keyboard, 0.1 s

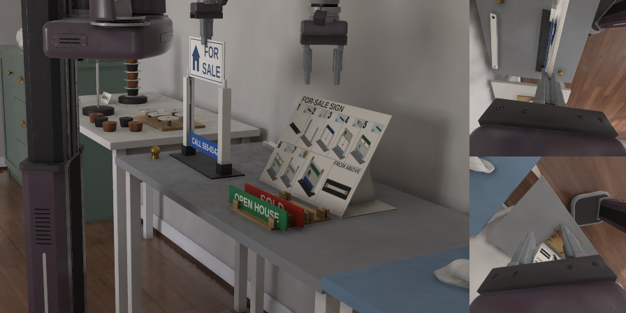R 190 198 1583, 1 100 0, -100 1 2, 51. L -89 189 2426, 0 100 -1, -90 0 -44, 4. Base. Camera 602, 0 23 97, 100 -2 0

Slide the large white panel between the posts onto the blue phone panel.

L> f4 x3
